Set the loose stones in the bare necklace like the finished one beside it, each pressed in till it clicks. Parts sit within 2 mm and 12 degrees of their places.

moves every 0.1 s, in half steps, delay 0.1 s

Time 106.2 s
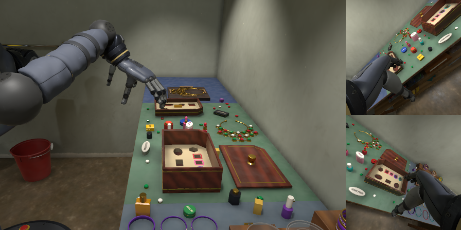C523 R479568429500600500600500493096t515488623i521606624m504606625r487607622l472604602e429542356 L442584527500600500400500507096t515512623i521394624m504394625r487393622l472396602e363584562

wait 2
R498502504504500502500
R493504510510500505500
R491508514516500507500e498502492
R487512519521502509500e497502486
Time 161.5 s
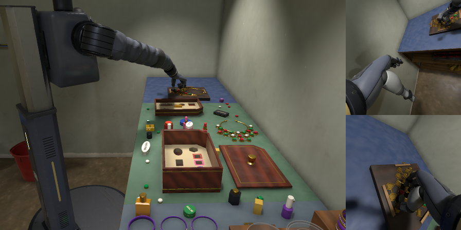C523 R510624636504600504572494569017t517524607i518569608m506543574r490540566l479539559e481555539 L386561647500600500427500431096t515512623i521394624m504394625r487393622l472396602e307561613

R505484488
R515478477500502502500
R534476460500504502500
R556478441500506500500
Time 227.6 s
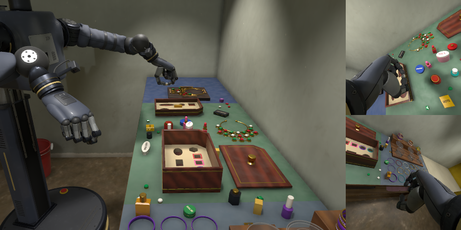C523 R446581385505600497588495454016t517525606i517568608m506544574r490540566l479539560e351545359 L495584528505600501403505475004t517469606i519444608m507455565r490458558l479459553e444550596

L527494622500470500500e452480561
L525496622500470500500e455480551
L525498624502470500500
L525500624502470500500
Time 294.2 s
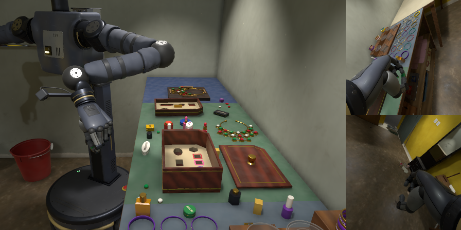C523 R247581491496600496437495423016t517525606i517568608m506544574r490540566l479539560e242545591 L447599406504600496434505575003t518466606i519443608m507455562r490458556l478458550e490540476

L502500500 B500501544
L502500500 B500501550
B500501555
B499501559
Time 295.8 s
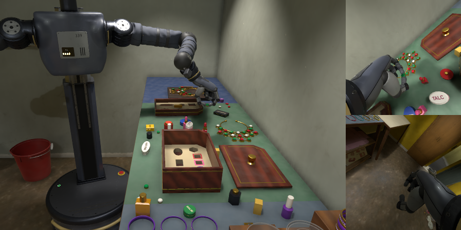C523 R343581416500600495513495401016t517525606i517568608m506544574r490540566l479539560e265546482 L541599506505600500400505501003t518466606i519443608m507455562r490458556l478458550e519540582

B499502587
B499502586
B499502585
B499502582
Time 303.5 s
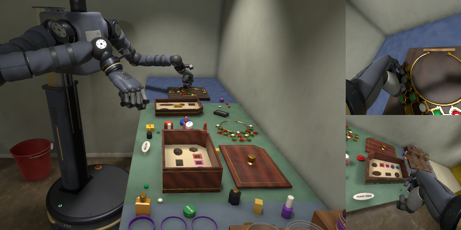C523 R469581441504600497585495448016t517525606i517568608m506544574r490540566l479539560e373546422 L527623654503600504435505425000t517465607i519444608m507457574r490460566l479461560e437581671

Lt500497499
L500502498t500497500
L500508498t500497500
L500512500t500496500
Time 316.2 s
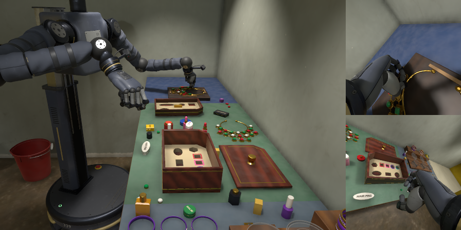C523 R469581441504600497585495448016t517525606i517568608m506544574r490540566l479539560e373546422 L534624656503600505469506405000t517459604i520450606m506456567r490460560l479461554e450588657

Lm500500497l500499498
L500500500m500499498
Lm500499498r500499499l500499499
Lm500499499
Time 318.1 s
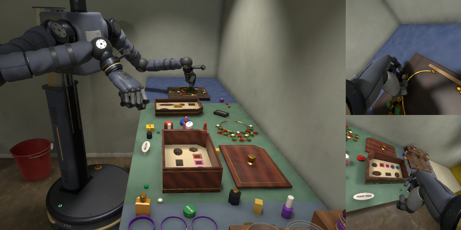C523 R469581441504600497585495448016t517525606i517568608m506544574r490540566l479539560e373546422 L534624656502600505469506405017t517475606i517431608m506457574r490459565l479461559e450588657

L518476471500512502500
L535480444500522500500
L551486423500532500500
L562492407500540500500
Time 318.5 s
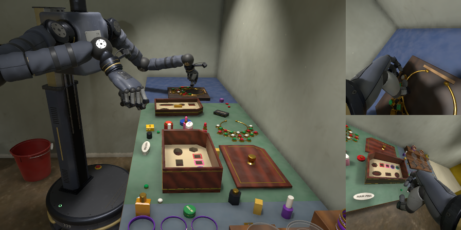C523 R469580441504600497585495448016t517525606i517568608m506544574r490540566l479539560e373546422 L538619650502600505461505408016t517475606i517431608m506457574r490459565l479461559e454587655

L568498400498542500500
L570502396498544500500
L570506394500544498500
L570508396500544498500
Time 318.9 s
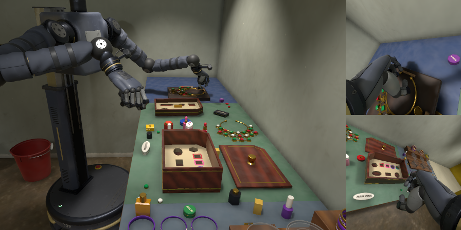C523 R469581441504600497585495448016t517525606i517568608m506544574r490540566l479539560e373546422 L552618630502600504435505424016t517475606i517431608m506457574r490459565l479461559e463586645

L570512396498544498500e543482444
L570516396498544500500
L568518398498544500500
L566522402500542498500
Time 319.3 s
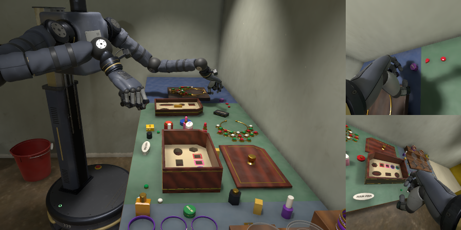C523 R469581441504600497585495448016t517525606i517568608m506544574r490540566l479539560e373546422 L567621607503600503414505449016t517475606i517431608m506457574r490459565l479461559e473582632

L559526409500538498500
L548528427498532498500
L535528448498522498500
L520522471498512498500
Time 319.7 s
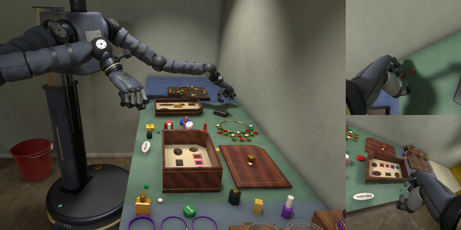C523 R469581441504600497585495448016t517525606i517568608m506544574r490540566l479539560e373546422 L580625588504600502403505475016t517475606i517431608m506457574r490459565l479461559e481576616

L507516488
L500508498500502500500
L500504500
L500502500
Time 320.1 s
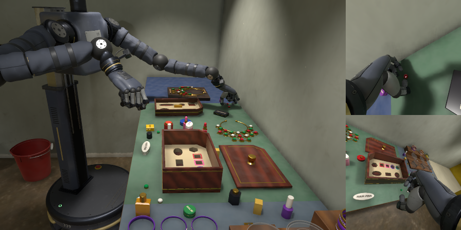C523 R469581441504600497585495448016t517525606i517568608m506544574r490540566l479539560e373546422 L583629584505600502402505480016t517475606i517431608m506457574r490459566l479461559e483574612

hold
hold
hold
L502514502498498500500t500496500i500505500
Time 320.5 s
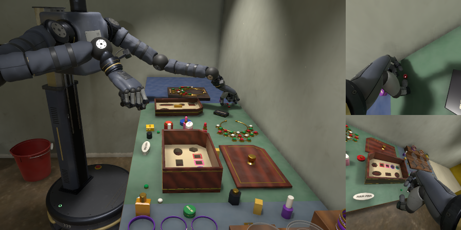C523 R469581441504600497585495448016t517525606i517568608m506544574r490540566l479539560e373546422 L583629584505600502402505481016t517475606i517431608m506457574r490459565l479461559e483574611

L506524502
L506520500t500496500i500505500
L502510500i500505500
Lt500498500i500505500
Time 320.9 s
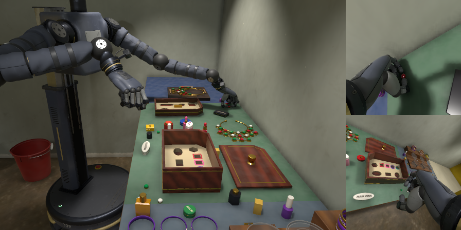C523 R469581441504600497585495448016t517525606i517568608m506544574r490540566l479539560e373546422 L584632584505600501402505480010t517471606i518436608m506457574r490459566l479461559e483573609

Lt501498501i501505500
Lt500497501i500505500
Lt500497501i500505500
Lt500501500i500501500
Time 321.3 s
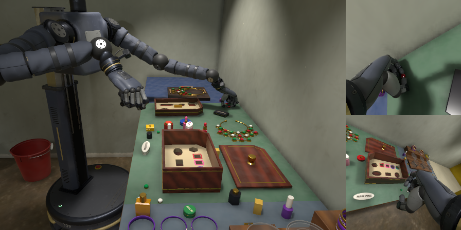C523 R469581441504600497585495448016t517525606i517568608m506544574r490540566l479539560e373546422 L584632584505600501402505480004t517469606i518442608m507457574r490459566l479461559e483573609

Lt501498499i501502498m500500499r500500499
Lt501496498i501504497m500500497r500500497l501500497
L498496504500498500500
L493484510500496500500i501505498m500500497r500500497
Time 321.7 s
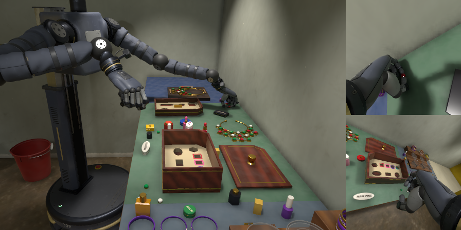C523 R469581441504600497585495448016t517525606i517568608m506544574r490540566l479539560e373546422 L583633584505600501402505480003t518467606i519442608m507457572r490459564l479461558e483573609

L479470523500490500500m500500497r500500497l501499497
L462464540500484500500m500500497
L444462561500476500500m500500497r500500497l500500498
L432464574500470500500m500500497r500499497l500500498e461534586
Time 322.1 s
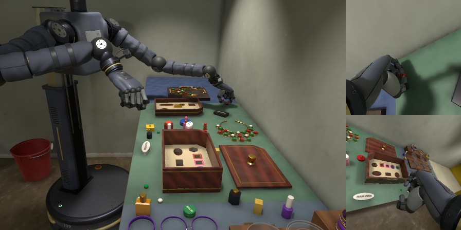C523 R469581441504600497585495448016t517525606i517568608m506544574r490540566l479539560e373546422 L578626590505600501404505471002t518466606i519442608m507457569r490459560l479460554e480578617

L423468582500466500500
L421474583500466502500m500500497r500499498l500499498
L421478583500466502500
L421482583500464502500
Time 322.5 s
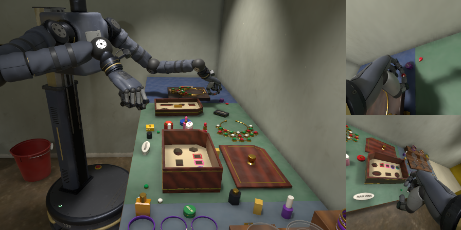C523 R469581441504600497585495448016t517525606i517568608m506544574r490540566l479539560e373546422 L562620608505600502414506449002t518466606i519442608m507456565r490459557l479460552e471584634

L421486585500464502500m500499498r499499499l500499499
L421488585500464502500
L421492585502464502500e448502559
L419496585502464502500
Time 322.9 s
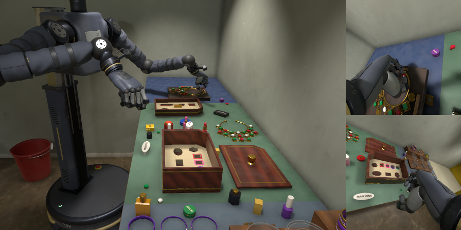C523 R469581441504600497585495448016t517525606i517568608m506544574r490540566l479539560e373546422 L545617625505600503430505428003t518466606i519442608m507456563r490458556l478459551e460588647

L421500585500464502500
L423506584500466502500
L432514574500470502500
L444522559502474502500
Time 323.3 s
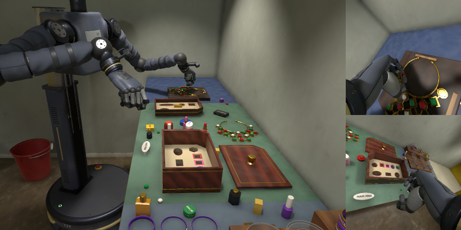C523 R469581441504600497585495448016t517525606i517568608m506544574r490540566l479539560e373546422 L528617643503600504450505413003t518466606i519442608m507455563r489458556l478459551e448588659

L466526538502484500500
L483524519500492500500
L494520508e494500506
L498516502
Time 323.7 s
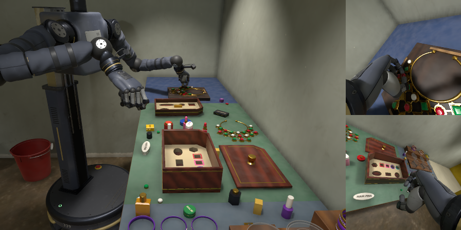C523 R469581441504600497585495448016t517525606i517568608m506544574r490540566l479539560e373546422 L522622650503600504459505409003t518466606i519442608m507455563r489458556l478459551e440589662

L500512500
L500508500
L500504500
hold
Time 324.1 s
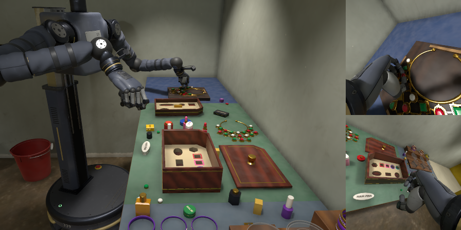C523 R469581441504600497585495448016t517525606i517568608m506544574r490540566l479539560e373546422 L522624650503600504459505409003t518466606i519442608m507455563r489458556l478459551e439589663

hold
L498502500t499499500i500503499
L496500498t500501500i500501500
Lt500502500i500499500
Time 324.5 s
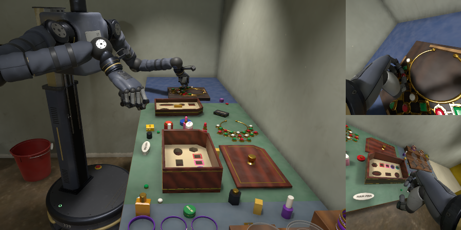C523 R469581441504600497585495448016t517525606i517568608m506544574r490540566l479539560e373546422 L522624650503600504459505409003t518466606i519442608m507455563r489458556l478459551e439589663

L500498500t500503501i500497499
L500494502t500504500i500496499
L500490502t500504501i500496500
L500492502t500502500i500496500m500501503r500501502l500501501
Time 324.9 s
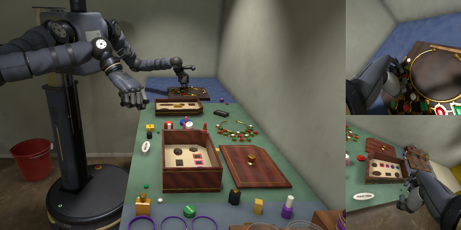C523 R469581441504600497585495448016t517525606i517568608m506544574r490540566l479539560e373546422 L521624650503600504459505409009t518470606i519438608m507455563r489458556l478459551e439589663

Lt499500500i499498500m500500506r500501504l501503503
Lm500501507l501501505
Lm500500506r500501506l501501503
Lt500496500i500504500m500500506r500501506l500500506
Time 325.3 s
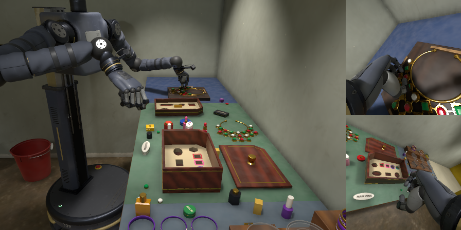C523 R469581441504600497585495448016t517525606i517568608m506544574r490540566l479539560e373546422 L521623650503600504459505409010t518471606i518436608m507457570r490459560l479461555e439589663

L502498498502498500500t500495500i500505500
L502498498502498502500i501505500
Li501505500
Lt500499500i501505500
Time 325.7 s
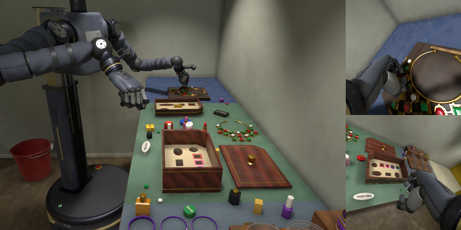C523 R469581441504600497585495448016t517525606i517568608m506544574r490540566l479539560e373546422 L522623650502600505460506408003t518466606i518441608m507456574r490460566l478461560e440589663

Lt500498500i500505500
Lt500497500i500505500
L500502500t500497500i500505500
Lt500497500
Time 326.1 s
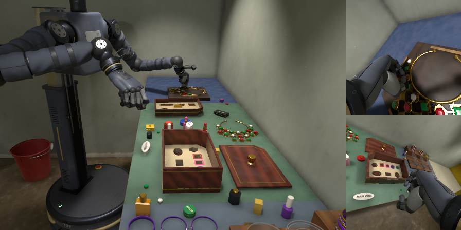C523 R469581441504600497585495448016t517525606i517568608m506544574r490540566l479539560e373546422 L522623650502600505460505408000t518464606i519447608m507456574r490460566l478461560e440589663

L500508500t500497500
L500512500t500496500
L500514500t500496500
L498518500t500496500
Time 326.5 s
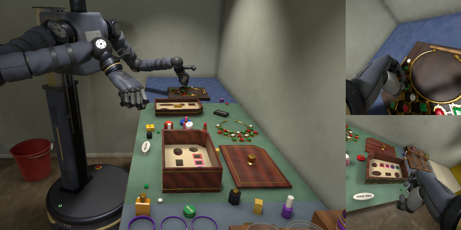C523 R469581441504600497585495448016t517525606i517568608m506544574r490540566l479539560e373546422 L522624650502600505460506408000t517460606i519449608m507456574r490460566l478461560e440589662

L498522500t500499499i500503498l501500499
L498526502t501495497i501507496m500500497r500500498l501500498
Lt501491495i502511494r500500497l501500497
Li502511494m500500497
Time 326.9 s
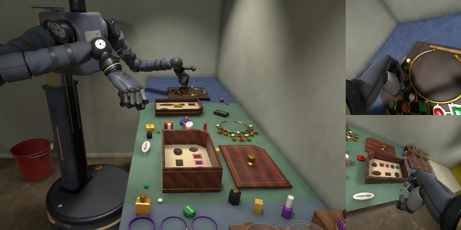C523 R469581441505600497585495448016t517525606i517568608m506544574r490540566l479539560e373546422 L522624650503600505460506408000t517460604i519449606m507456573r490460565l479461559e440589662

Lm500500497r500500497l501500497
Lt502490495m500500497r500500497
L504504502500500500500m500500497l501499498
Lm500500497r500499497l500500498
Lm500500497l500500498
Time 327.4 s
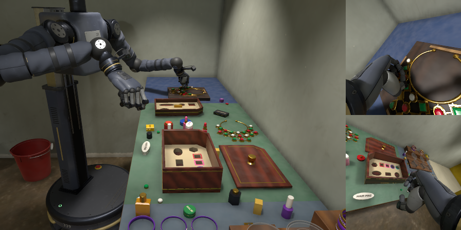C523 R469581441504600497585495448016t517525606i517568608m506544574r490540566l479539560e373546422 L522624650503600505460506408000t518460605i520449607m507456568r490460561l479461555e440590662

Lm500500497r500499497l500500498
Lm500500497l500499498
L500500500r500499498
Lm500499498l500499499
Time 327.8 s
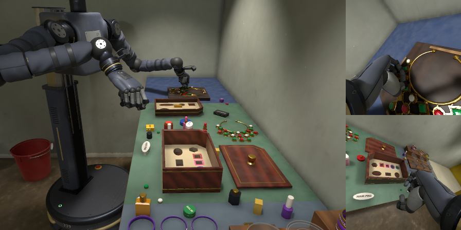C523 R469581441504600497585495448016t517525606i517568608m506544574r490540566l479539560e373546422 L522624650503600505460506408000t518460605i520449607m507456564r490459557l479460552e440590662

Lr500499499l500499499
Lr500499499l500499499
hold
Lt501496497i501503496m500501502r500500501l500500501
Lt500506501i499491500m500501506r500501503l501502506
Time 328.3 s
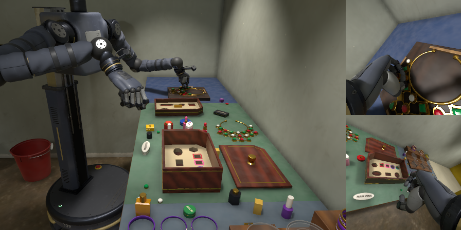C523 R469581441504600497585495448016t517525606i517568608m506544574r490540566l479539560e373546422 L522624650503600505460506408000t518461605i520450607m507455563r490458556l478459551e440589662

Lt499512500i497482501m500503508r500502508l501502505
Lt499514503i497483502m500501508r500501505l501501506
Lt499511503m499500506
Lt500505501i499497500r500500502l500500502
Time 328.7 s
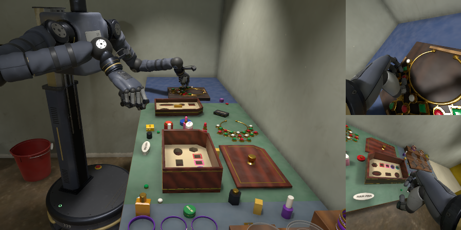C523 R469581441504600497585495448016t517525606i517568608m506544574r490540566l479539560e373546422 L522624650503600505460506408012t517472606i518433608m507458572r490459563l479461557e440589662

L500502500t500504500l500500502
Lr500500502
Lr500500502
hold
L498494500500500502500t500502501
L496486498500502502500
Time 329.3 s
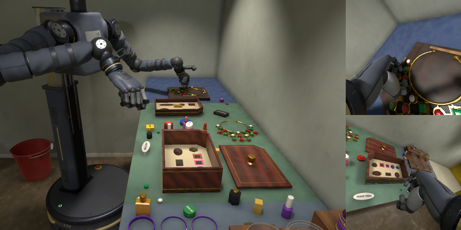C523 R469581441504600497585495448016t517525606i517568608m506544574r490540566l479539560e373546422 L522624650503600505460506408016t517475606i517431608m506457574r490460566l479461560e440589662

L509480488500506500500t500500501
L525480475500510500500t500499500
L547482459500516500500t500498500
L565486444500524500500
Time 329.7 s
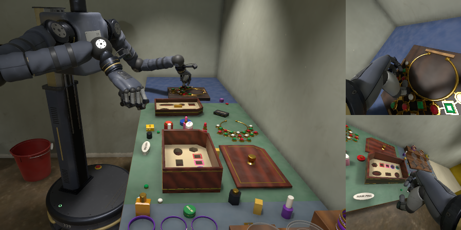C523 R469580441504600497585495448016t517525606i517568608m506544574r490540566l479539560e373546422 L526620646502600505455505411017t517476607i517431608m506457574r490460566l479461560e443589661

L578490430500530500500
L587494423500532500500
L589498419500532500500
L589500419500534498500e561486446
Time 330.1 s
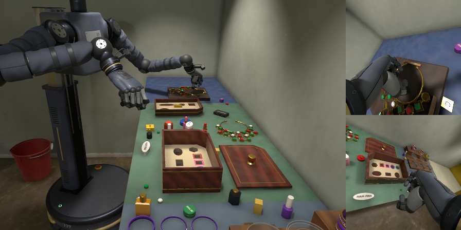C523 R469581441504600497585495448016t517525606i517568608m506544574r490540566l479539560e373546422 L543618632502600505437505422016t517475607i517431608m506457574r490460566l479461560e455588652

L589504421498534498500e557482445
L589508421498534498500e556480439
L587512421498532498500
L587516421500532498500
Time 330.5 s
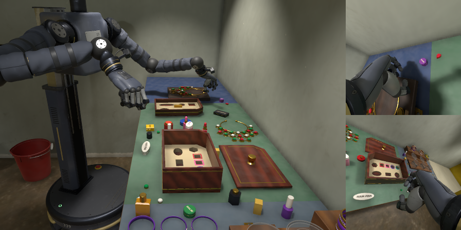C523 R469580441504600497585495448016t517525606i517568608m506544574r490540566l479539560e373546422 L562619615504600504420505440016t517475607i517431608m506457574r490460566l479461560e468585639

L583522425500532498500
L576526432500530498500
L559532447498522498500
L540534462498516498500
